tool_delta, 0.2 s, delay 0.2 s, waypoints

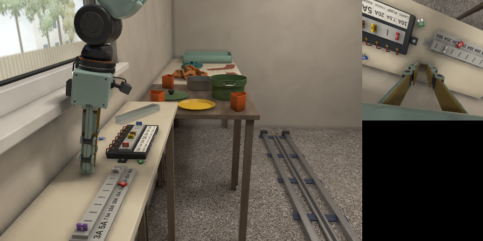R -243 350 699, -18 98 -2, 11 0 -99, 28. Camera 376, 0 33 95, 100 1 0

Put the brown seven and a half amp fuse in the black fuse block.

R500500503500500500483
